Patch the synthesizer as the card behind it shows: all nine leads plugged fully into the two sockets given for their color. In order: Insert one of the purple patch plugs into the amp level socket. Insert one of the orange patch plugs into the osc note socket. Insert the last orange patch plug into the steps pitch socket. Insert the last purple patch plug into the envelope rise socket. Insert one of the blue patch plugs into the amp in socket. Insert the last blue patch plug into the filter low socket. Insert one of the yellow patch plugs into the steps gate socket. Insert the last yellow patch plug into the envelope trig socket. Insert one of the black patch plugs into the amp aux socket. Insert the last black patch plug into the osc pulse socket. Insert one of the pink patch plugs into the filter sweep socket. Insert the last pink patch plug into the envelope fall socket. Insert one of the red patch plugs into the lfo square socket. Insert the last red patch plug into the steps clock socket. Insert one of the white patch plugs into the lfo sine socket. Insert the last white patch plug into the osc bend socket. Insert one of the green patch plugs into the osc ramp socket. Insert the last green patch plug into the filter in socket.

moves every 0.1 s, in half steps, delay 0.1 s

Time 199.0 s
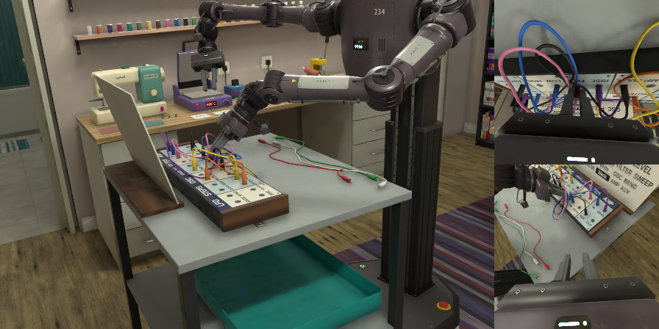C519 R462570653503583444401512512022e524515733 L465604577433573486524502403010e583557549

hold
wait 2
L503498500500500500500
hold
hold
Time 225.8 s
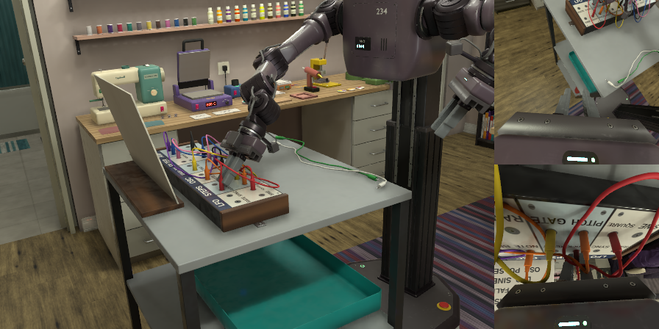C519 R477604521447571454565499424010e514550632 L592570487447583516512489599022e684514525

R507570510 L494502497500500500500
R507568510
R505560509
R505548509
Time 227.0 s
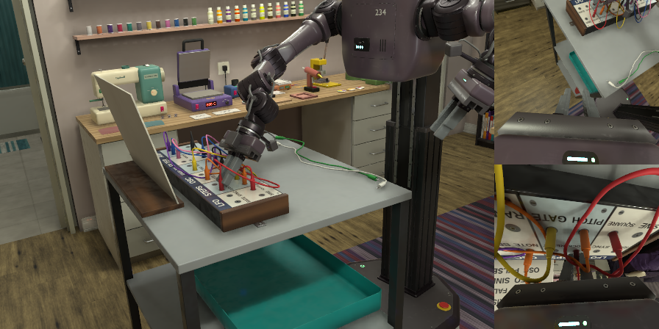C519 R476604521449574455566500425010e513549632 L592570486447583516512488599022e685514525

R501498504500500500500
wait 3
R501498504500500500512 L501498504500500500497
hold
hold
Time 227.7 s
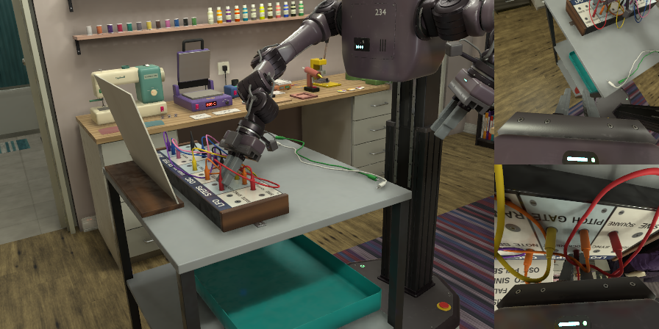C519 R476604521449574455566500425010e513549632 L592570486447583516512488599022e685514525

hold
hold
hold
hold
hold
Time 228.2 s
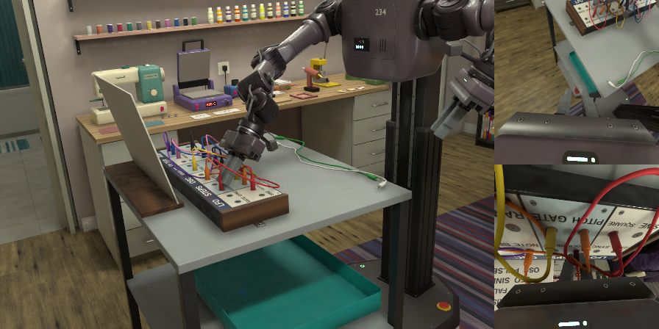C519 R476604521449574455566500425018e513549632 L592570486447583516512488599019e685514525

hold
hold
hold
L495500513500502500500
L489502526500504500500
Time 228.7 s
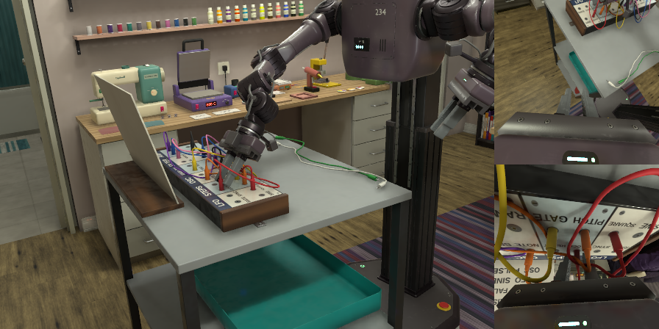C519 R476604521449574455566500425022e513549632 L592570486447583516512488599019e685514525

R507494507 L476508554499510501500
R512490513500500497500 L464512582500516503500
R523472525 L450516608501520504500
R535450536501498499500 L439520626501524504500
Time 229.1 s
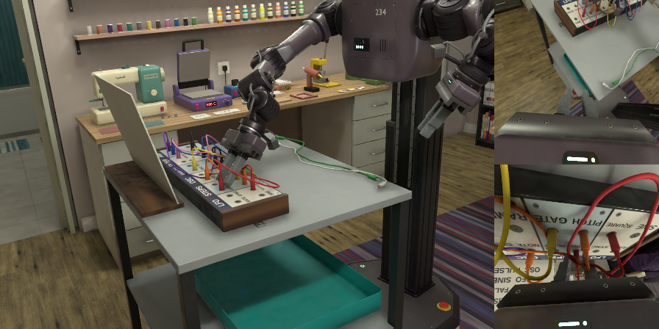C519 R478604522450574455566499425022e513550633 L586572497448583520520488597019e686513526

R546432545504494502500 L434520633501524504500
R550424552507488505500 L434520633500524506500
R545422564516470512500e488500522 L436522634500524506500
R536428581530448521500e479484524 L437522633501524507500
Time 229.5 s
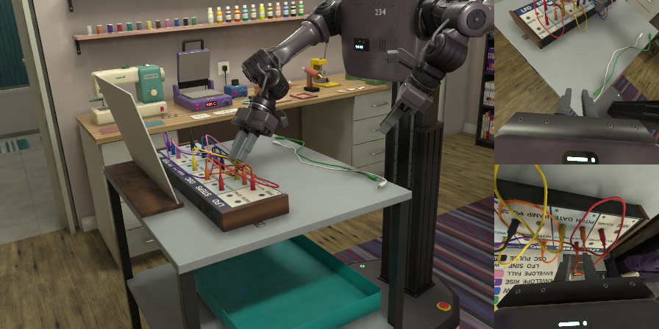C519 R487590531451575455570502429022e510553640 L572577525450581530538489592019e680517522

R515440594537432529500e458458549 L437522633503522506500
R498458605541422533500e437422582 L437522636503522506500
R483476612542416535500e435400613 L435522637502524509500e398564474
R475488618541414533500e456412630 L438520637502524509500
